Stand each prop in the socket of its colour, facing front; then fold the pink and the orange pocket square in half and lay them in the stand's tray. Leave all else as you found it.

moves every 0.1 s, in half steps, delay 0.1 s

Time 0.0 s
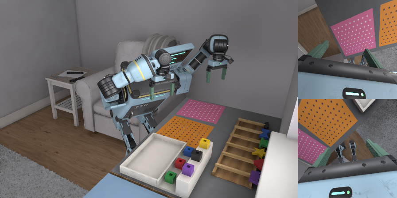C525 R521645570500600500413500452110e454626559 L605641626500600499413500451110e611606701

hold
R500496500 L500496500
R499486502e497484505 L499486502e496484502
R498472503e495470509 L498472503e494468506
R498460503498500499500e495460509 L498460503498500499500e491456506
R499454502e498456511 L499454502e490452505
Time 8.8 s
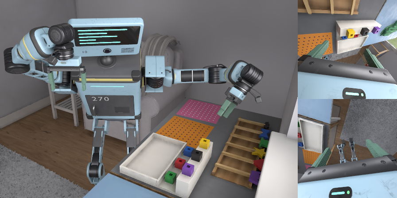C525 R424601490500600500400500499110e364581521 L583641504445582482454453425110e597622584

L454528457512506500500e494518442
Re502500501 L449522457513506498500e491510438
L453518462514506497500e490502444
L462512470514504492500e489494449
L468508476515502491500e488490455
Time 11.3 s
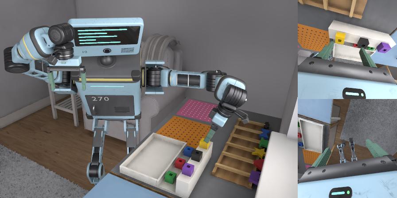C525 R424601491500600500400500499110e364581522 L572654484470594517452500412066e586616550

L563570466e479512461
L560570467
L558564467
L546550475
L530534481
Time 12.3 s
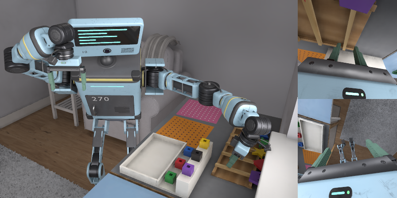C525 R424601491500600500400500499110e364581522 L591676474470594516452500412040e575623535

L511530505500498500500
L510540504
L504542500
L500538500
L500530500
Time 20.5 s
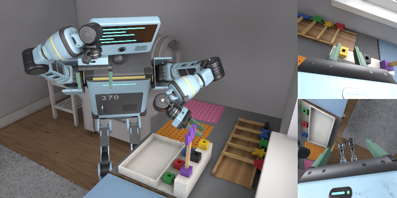C525 R455601496499600500401499483110e389581516 L568651497582550470466500406040e582597553

hold
hold
hold
hold
hold
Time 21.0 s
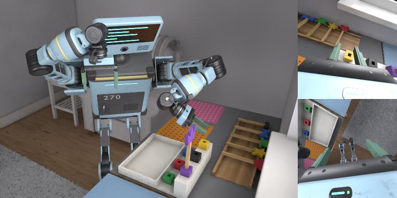C525 R456601495500600500402500482110e391581516 L569651498582550471467500406040e583597555

hold
hold
L517506515503500507500
L537514535507502516500
L556520554510502525500
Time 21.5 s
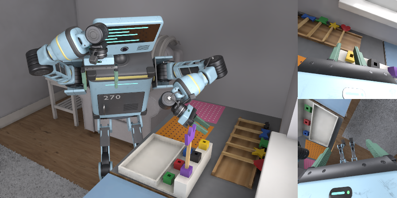C525 R455601495500600500402500482110e391581516 L572652502579555472466501406040e588598560

L569524564513504532500
L573526568515504533500
L572526570517502534500
L574526571516502536500
L574526571514504534500e535570625
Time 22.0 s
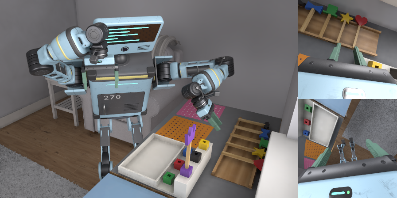C525 R455601495500600500402500482110e391581516 L592659520557580479463503407040e607609593

L574526574515504533500
L574526574517502534500
L574522571517502534500
L574522571515504533500
L571522572515504533500
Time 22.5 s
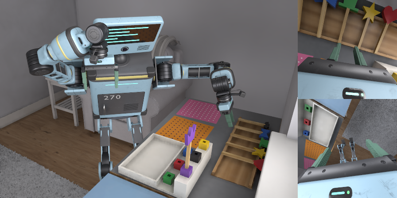C525 R455601495500600500402500482110e391581516 L613666540527596490458503409040e609624620

L572522573517504534500
L572522573517504534500
L571522572515502533500
L571518572516502531500
L572518573518504532500
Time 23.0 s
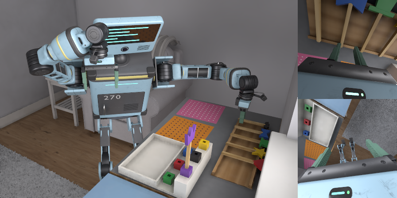C525 R456601495500600500402500482110e391581516 L632671560496600504455502411040e607628628

L572518570515504533500
L566516564514504530500
L554512554511504523500
L538508538509502515500
L520504517
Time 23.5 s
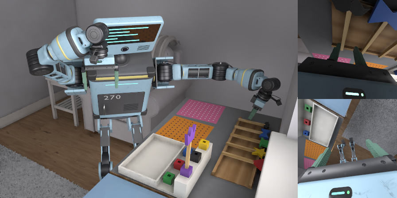C525 R456601495500600500402500482110e391581516 L649675576470594516452500412040e609625621

L507502504503500502500
L500500500
hold
hold
hold
L501526503
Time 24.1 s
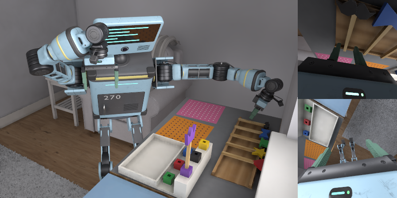C525 R456601495500600500402500482110e391581516 L649675576470594517452500412040e609624619

L500550504
L499556506
L499546502498500499500
L499528502
hold
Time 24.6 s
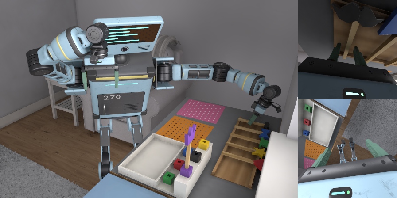C525 R456601495500600500402500482110e391581516 L649687577470594516452500412040e609626620

hold
L501500498500500500460
hold
hold
hold
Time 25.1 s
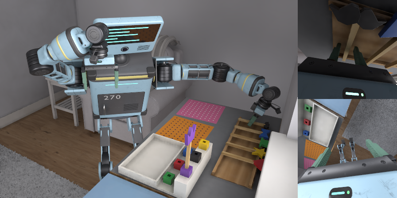C525 R456601495500600500402500482110e391581516 L649687577470594516452500412040e609626620

hold
hold
hold
hold
L500496500
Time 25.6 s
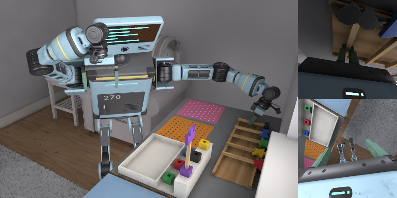C525 R456601495500600500402500482110e391581516 L649687577470594516452500412011e609626620

L498478499
L494456494499500497500
L477446476495500490500
L457448455492500483500
L443458439488500478500
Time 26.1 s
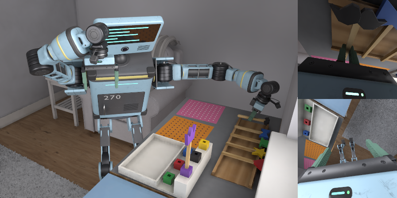C525 R456601495500600500402500482110e391581516 L642676570480597512452501412011e608626625

Re500500500 L436468432486500477500e496512521
L434474429484500476500
L432474427485500474500
L433474430485500474500
L434472429485502474500
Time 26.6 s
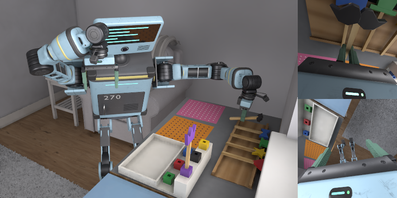C525 R456601495500600500402500482110e391581516 L626669553502600500452500412011e608627627

L434472429485502474500
L434472429484500476500
L434470429484500476500
L434470429485500474500
L434470431485500474500
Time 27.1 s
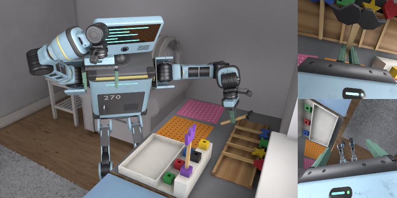C525 R456601495500600500402500482110e391581516 L607661533526596486452500412011e609621615

Re500500500 L434470431485502474500e499462426
L435470430485502474500
L434466429485500474500
L431470429485500474500
L434468429485500474500
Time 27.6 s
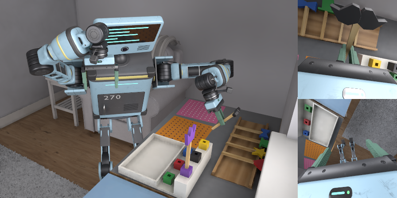C525 R456601495500600500402500482110e391581516 L589652514548584473452500412011e607611591

L434470429486502473500
L434472429485502472500e449462396
L432476427483500471500e443464399
L433476426483500471500e433472400
L433482426483502471500e425480404
